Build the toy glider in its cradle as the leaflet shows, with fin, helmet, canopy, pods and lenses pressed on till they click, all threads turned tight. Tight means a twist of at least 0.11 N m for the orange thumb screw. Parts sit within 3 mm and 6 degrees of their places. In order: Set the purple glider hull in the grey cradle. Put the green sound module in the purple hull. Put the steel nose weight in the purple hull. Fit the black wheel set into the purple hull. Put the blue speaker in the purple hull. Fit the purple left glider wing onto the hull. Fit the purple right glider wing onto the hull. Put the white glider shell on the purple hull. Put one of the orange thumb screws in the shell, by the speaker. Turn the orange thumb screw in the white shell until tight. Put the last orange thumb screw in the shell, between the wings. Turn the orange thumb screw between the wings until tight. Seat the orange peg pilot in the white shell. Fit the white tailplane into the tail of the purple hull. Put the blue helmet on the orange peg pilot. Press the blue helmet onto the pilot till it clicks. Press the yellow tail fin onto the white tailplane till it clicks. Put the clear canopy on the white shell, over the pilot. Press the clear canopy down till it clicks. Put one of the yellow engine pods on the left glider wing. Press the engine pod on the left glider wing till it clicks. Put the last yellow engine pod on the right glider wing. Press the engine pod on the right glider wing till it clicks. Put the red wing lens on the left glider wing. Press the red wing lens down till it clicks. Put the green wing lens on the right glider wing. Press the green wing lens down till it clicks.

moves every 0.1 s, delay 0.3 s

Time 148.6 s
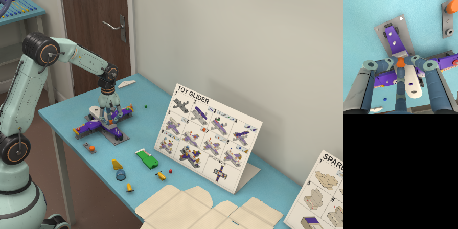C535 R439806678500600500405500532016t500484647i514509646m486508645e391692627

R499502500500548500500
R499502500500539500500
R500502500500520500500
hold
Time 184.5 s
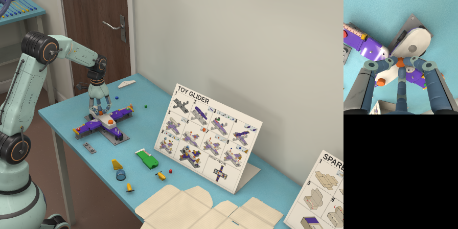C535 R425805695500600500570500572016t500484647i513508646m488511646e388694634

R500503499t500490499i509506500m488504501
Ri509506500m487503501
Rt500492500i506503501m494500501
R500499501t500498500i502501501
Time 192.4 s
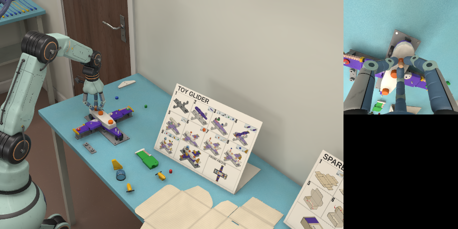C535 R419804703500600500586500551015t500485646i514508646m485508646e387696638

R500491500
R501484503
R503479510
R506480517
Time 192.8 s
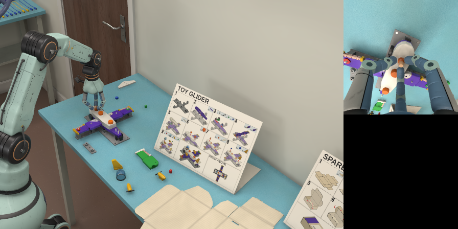C535 R419803703500600500586500551020t500482646i516509646m485509646e387696637

R508486523
R508493523
R506500517
R503501510
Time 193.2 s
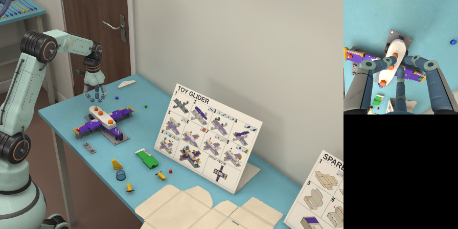C535 R421795708500600500586500551020t500481646i516509646m485509646e386695637

R501501504
hold
R500500500
hold
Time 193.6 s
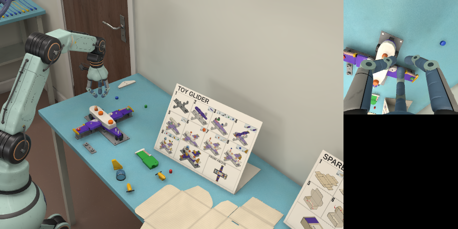C535 R423794715500600499586500551020t500481646i516509646m485509646e388699643

Rt500497502i503502502m497502502
Rt500482506i516509505m484510505
Rt500462505i536521505m464521505
Rt500451501i547527500m453527500
Rt500457495i540523495m460523495
Rt500473494
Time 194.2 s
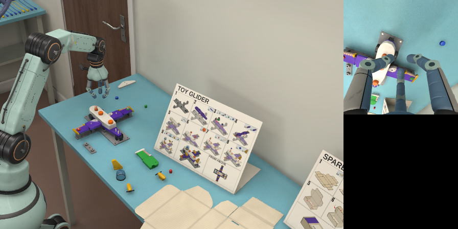C535 R423794715500600500586500551042t500470651i525514650m475514650e388700643

Rt500488496
hold
hold
hold
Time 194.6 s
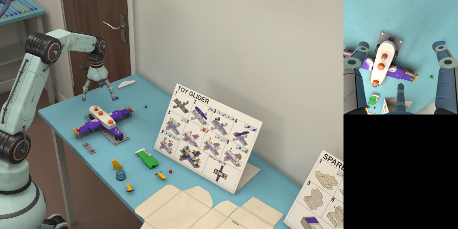C535 R423794715500600500586500551142t500420647i569540648m431540648e388700643

R501502505500492500500t500513501i490494500m510494500
R503505512500482500500t500513500
R505508521500471500500t500511499i491495499m509495499
R506510527500461500500t500506499i491495499m509495499
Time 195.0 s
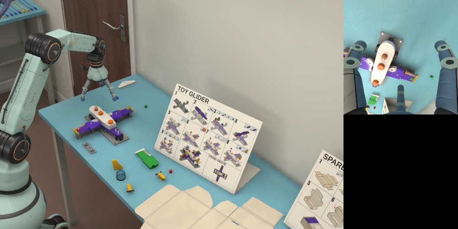C535 R423794715500600500585500552142t500418646i571541647m430541647e388700643

R507513532500454500500t500505500i491495500m510494500
R508514535501450500500t500505500i490494500m510494500
R508514536501447500500t500506500i490494500m511494500
R507514535500448500500t500507500i490494500m510494500
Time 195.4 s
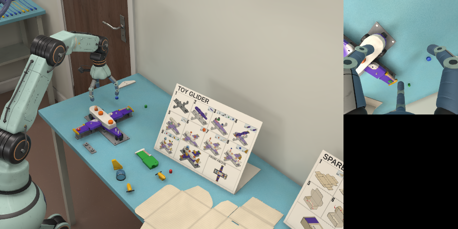C535 R425797723500600499558500582118t500433646i558533647m442534647e390706650

R506515532500452500500t500508500i490494500m510494500
R506515528501458500500t500508500i490494497m510494496
R505513521501468500500t500509500i489494493m510494492
R503512513500481500500t500509500i491495491m506497494
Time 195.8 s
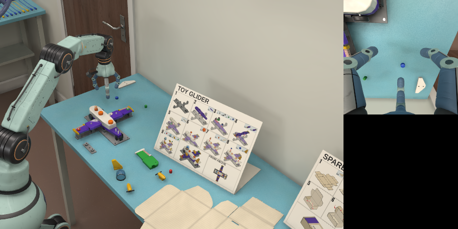C535 R429804740500600499476501597091t500441647i545525647m456525647e394721662

R501507506500491500500t500511497i496498494m504498494
Rt500512492i497498495m504498495
Rt500511490i498499497m503498496
Rt500505495
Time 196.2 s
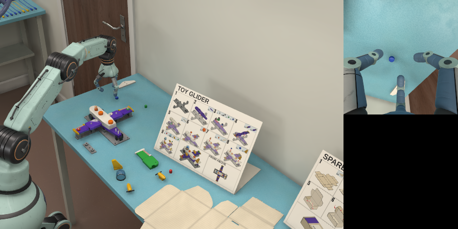C535 R430810748500600499439500579065t500453646i532518639m467519640e395734670

Rt500503496
Rt500501500i498499499m502499499 B505503500
Rt500497503i500500499m500500499 B516509500
Rt500500499m499500500 B529516499
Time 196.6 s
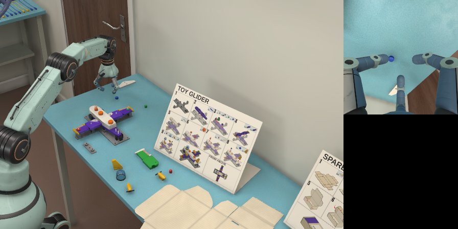C535 R430810748500600500438500579052t500465637i529517635m471517635e395735670

R502503503500500500500i501501500 B540523499
B546527499
R500501501 B548528499
B545525499
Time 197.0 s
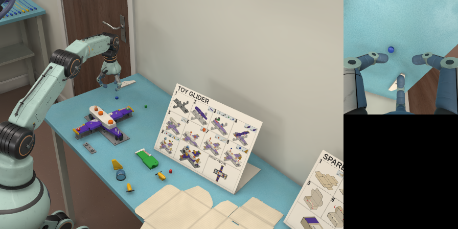C535 R434809757500600500438500579052t500465637i529517634m471517635e398735677

B537521499
B525514499
B511507500
hold
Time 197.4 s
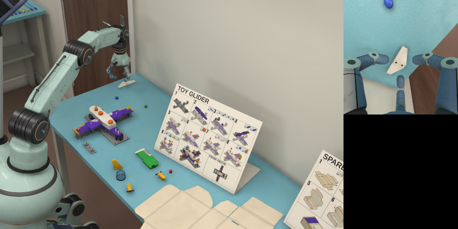C535 R444810779500600500439500579052t500466635i529517635m470517635e407734698

hold
hold
hold
hold
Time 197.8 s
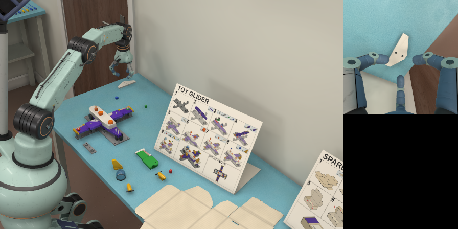C535 R446810784500600500439500579052t500466635i529517635m470517635e410734706

hold
R500507500
R500515500
R501517500
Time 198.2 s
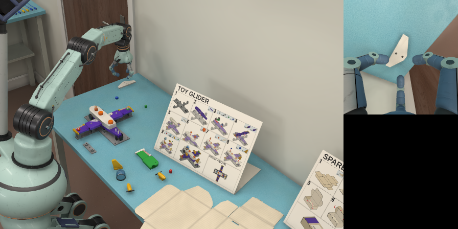C535 R446810783500600500439500579052t500466635i529517635m470517635e410734705

R501514500
R500508501
hold
hold
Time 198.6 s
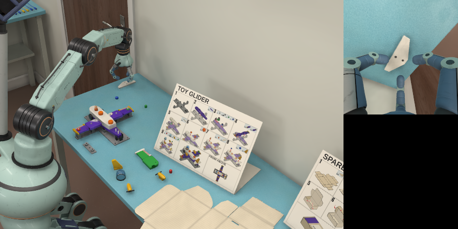C535 R446815783500600500439500579052t500466635i529517635m470517635e411736706

R500500499
hold
hold
R500507500
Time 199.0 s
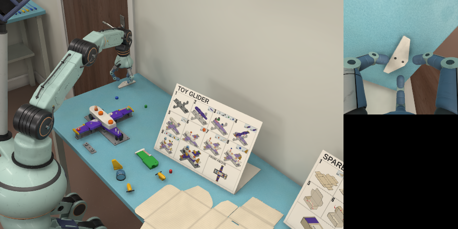C535 R446817784500600500439500579052t500466635i529517635m470517635e411737706

R500513500
R501516500
R501513500
R500508500
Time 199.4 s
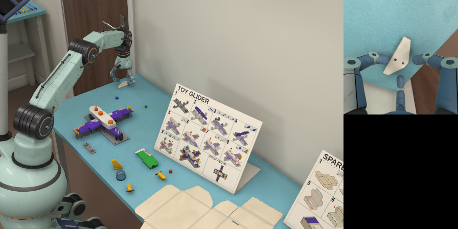C535 R446819783500600500439500579052t500466635i529517635m470517635e411737706

hold
hold
Rt500505498i496497498m505498498
hold
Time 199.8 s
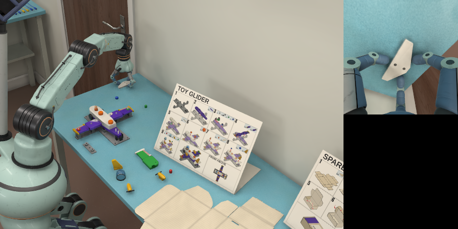C535 R446823783500600500439500579052t500466635i529517634m470517635e411739707

hold
Ri495497500m505497500
Rt500497502i499500500m500499500
Rt500499501i497499499m503498499
Rt500502500i496498498m504498498
hold
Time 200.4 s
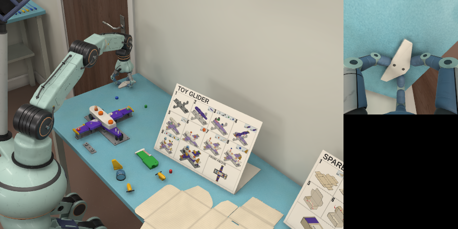C535 R446823783500600500439500579043t500470633i526514633m475515633e411739707

Rt500504498i495496498m506496498
Rm505496498
hold
R500499500
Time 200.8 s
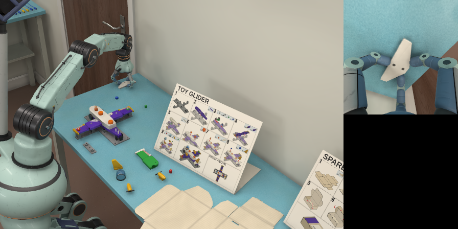C535 R446823783500600500439500579041t500470633i524514632m476514632e411739707

R500491499
R501481495
R502474482
R504471467
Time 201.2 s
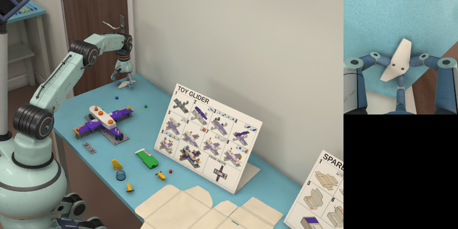C535 R446823783500600500439500579040t500470633i523513632m477513632e411739707

R505477454500501500500i497496498m504496498
R506486445
R507491441
R507493439
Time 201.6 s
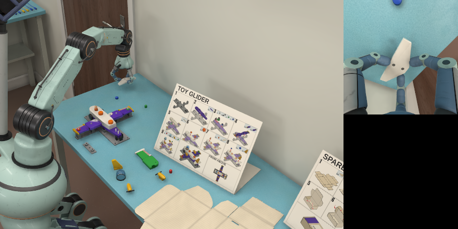C535 R447813776500600501439500579040t500470633i523513632m477513632e411726700

R505494439
R503494439498501500500
R501494439m503496498
R499494440
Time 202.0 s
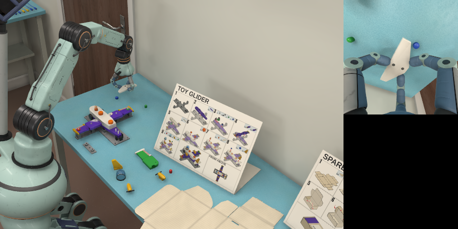C535 R450808747500600501440499580040t500469633i524513632m477513632e410707683

R497494440
R496494440499501500500
R495495439
R494495439
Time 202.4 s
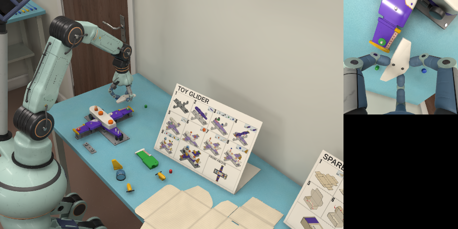C535 R450806720501600501440500580040t500469633i523513632m477513632e406694667

R494495440499500501500
R495496441
R495501444
R496508453499501500500
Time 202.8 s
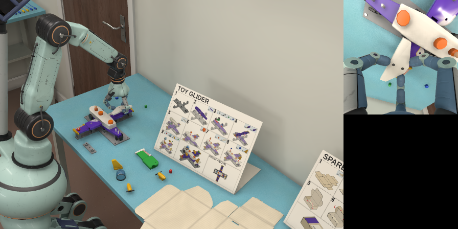C535 R448804697501600501441500581040t500469633i523513632m477513632e398686652

R498514470
R500516486
R500510495
R500503499
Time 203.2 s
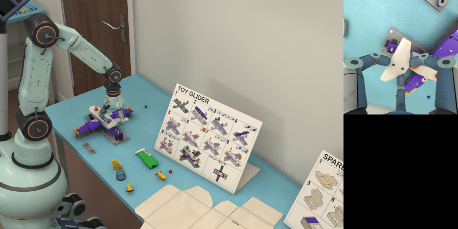C535 R445805671500600501442499581040t500469633i523513632m477513632e390682643

R500500500
hold
hold
R501504500
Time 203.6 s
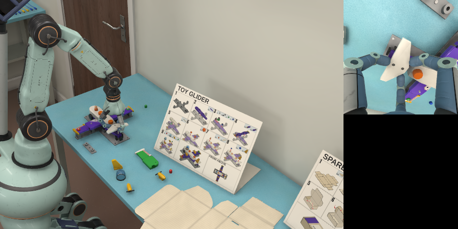C535 R445809669500600500442500581040t500469633i523513632m477513632e392683644

R501508500
R501510500501500500500
R501510501
R500510500
R500509500
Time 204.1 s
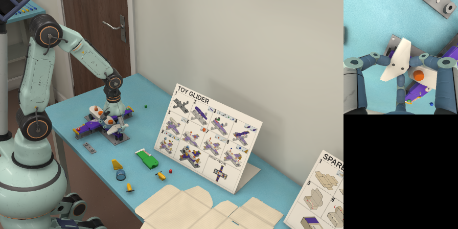C535 R445811669500600500442500581040t500469633i523513632m477513632e393683645

R500505500
hold
hold
R500501500t500502499i498498499m501498499
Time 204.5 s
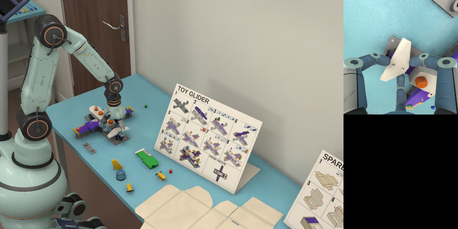C535 R445814669500600501442499581040t500469633i523513632m477513632e396684646

Rt500500499i499500500m501500500
Rt500498503i502501500m498501500
Rt500496506i504502500m496502500
Rt500494508i508504505m492505505
Rt500493506i507504505m493504505
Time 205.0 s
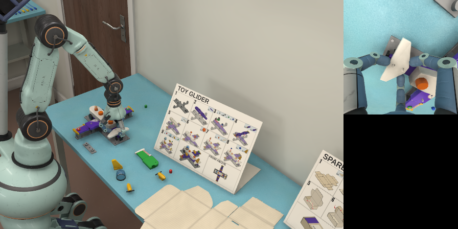C535 R445815669500600501442499581040t500469632i523513632m477513633e397684646

Rt500492505i504503504
Rt500493502
Rt500494500
Rt500493501
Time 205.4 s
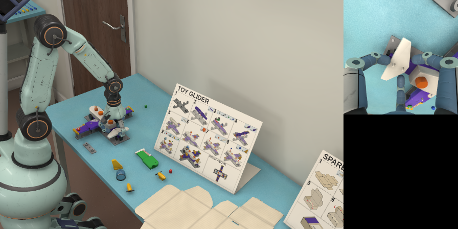C535 R445815669501600501442500581051t500469635i530517636m470517636e396684646

R500498500t500493502
R500488500t500498502
R500476504500502500500t500502501
R499466511500507500500t500503501
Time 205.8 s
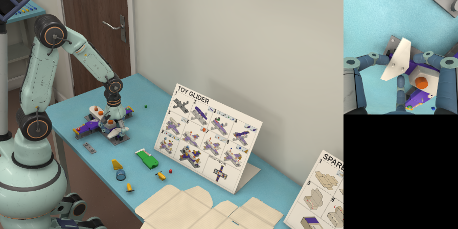C535 R445815669501600500442500581056t500464635i532518637m469518638e396684646

R498467524500516501500
R496478539499526501500
R496488551499533500500t500512495i490494495m510494495
R495496557500537500500i489494495
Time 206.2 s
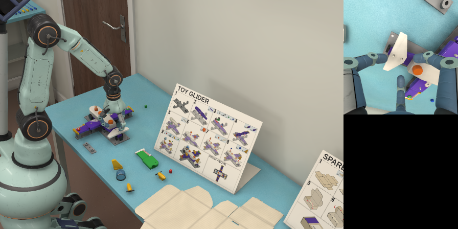C535 R445805671501600501446500584057t500463637i532518638m469518638e390682643

R494500559501539500500m509495496
R494501560501540500500t500503499i495497499m505497499
R494501560501540500500
R494501559501539500500t500502500i498499500m502499500
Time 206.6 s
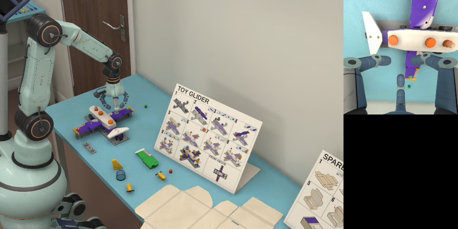C535 R443799692500600499489501599040t500473634i524514634m476514634e392683647

R494501560501539500500t500499500i498499499m503499499
R494501560501539500500t500502500i499500500m501500500
R495506556501537500500
R495515551501535500500
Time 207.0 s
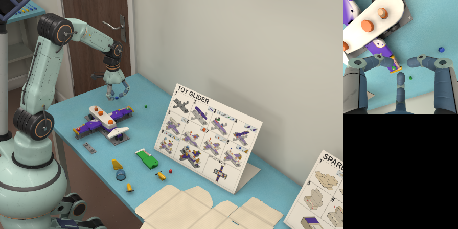C535 R441799717500600499547501588030t500476633i520511633m480511633e399689659

R496526540502527500500
R498536525502516500500
R500536512501508500500
R500528504
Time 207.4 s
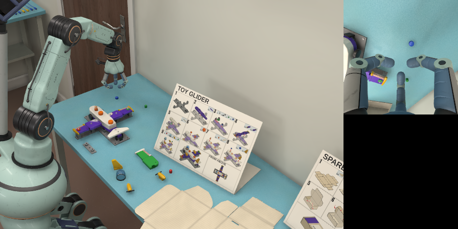C535 R438801742500600498587501550028t500478633i519511633m481511633e403698675

R500517500
hold
hold
R500500500
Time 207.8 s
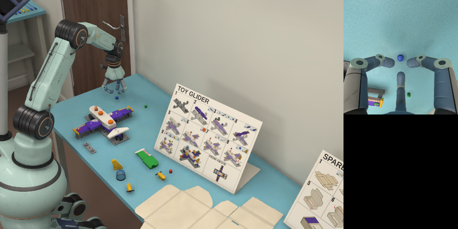C535 R438814749500600499594501535028t500478633i519511633m481511633e407706684

hold
R500504500
R501511499
R501515499
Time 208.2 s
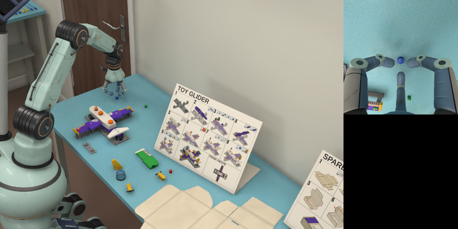C535 R438817749500600500593500536028t500478633i519511633m481511633e407706685

R501515499
R500511500
R500505500
R500501500
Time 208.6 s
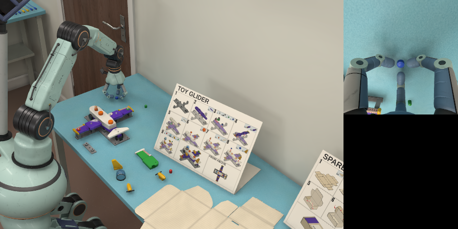C535 R438821749500600500593500536028t500478633i519511633m481511633e408708686

Ri501500500m499500500
Rt500505500i496497500m504497500
hold
hold
Rt500504500i496498500m504497500
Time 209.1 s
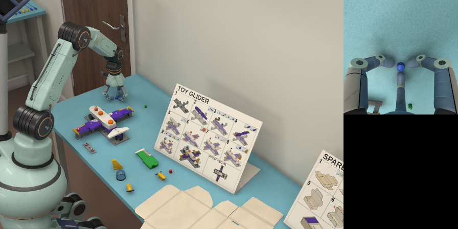C535 R438823749500600500593500536027t500478633i518511632m482511633e408709687

Ri496498500m504498500
Rt500504500i496498500m504498500
Rt500499500i499500500m501500500
Rt500501498i497498497m503498497
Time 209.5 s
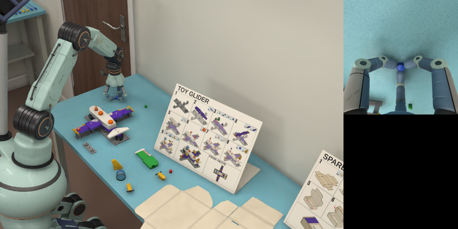C535 R438823749500600500593500536015t500484632i514508632m487508632e408709687

Rt500503497i495497496m505497496
hold
hold
Ri496498498
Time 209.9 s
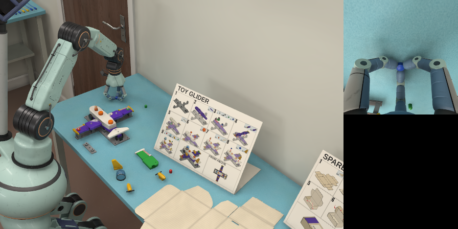C535 R438824749500600500593500536013t500485632i512507632m488507632e408709687

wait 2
R499492497
R496483492
R491477479500501500500
R486476467
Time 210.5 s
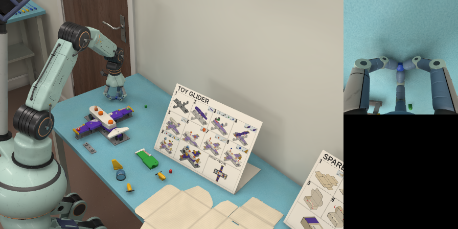C535 R438824749500600500593500536012t500485632i512507632m488507632e408709687

R483477457
R480479452
R479480449
R478481449
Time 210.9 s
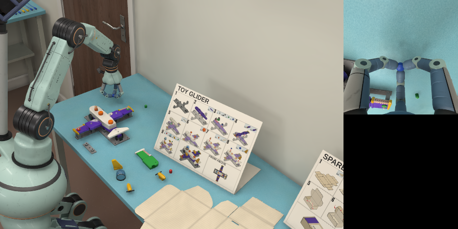C535 R434815740500600500594500535012t500485632i512507632m488507632e404700678

R480483452
R482487457
R487493468
R492499480
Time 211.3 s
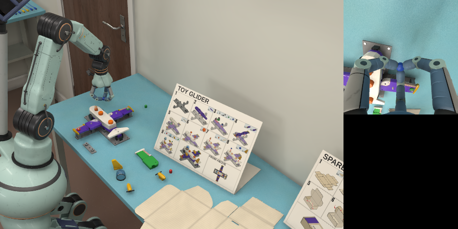C535 R425806718500600501594499535012t500485632i512507632m488507632e395687659

R496502491
hold
hold
hold
